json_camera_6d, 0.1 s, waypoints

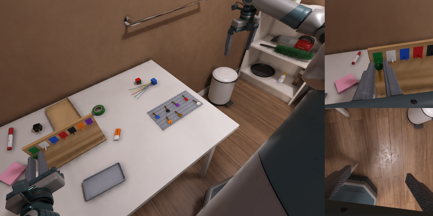R 411 -319 910, 6 67 74, 93 -32 20, 128. L -435 175 572, -56 -41 72, 80 -48 36, 19. Base. Camera 655, -6 -66 -74
{"right": {"position": [0.411, -0.319, 0.910], "rotation": [-0.369, -0.677, 0.637, 0.927, -0.315, 0.202], "gripper": 0.128}, "left": {"position": [-0.435, 0.175, 0.572], "rotation": [-0.196, -0.778, -0.597, 0.803, -0.477, 0.357], "gripper": 0.019}, "base": [0.000, 0.000, 0.000]}

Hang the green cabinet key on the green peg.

{"right": {"position": [0.413, -0.319, 0.910], "rotation": [-0.369, -0.677, 0.637, 0.927, -0.314, 0.203], "gripper": 0.128}, "left": {"position": [-0.441, 0.171, 0.579], "rotation": [-0.183, -0.780, -0.598, 0.807, -0.467, 0.363], "gripper": 0.012}, "base": [0.000, 0.000, 0.000]}
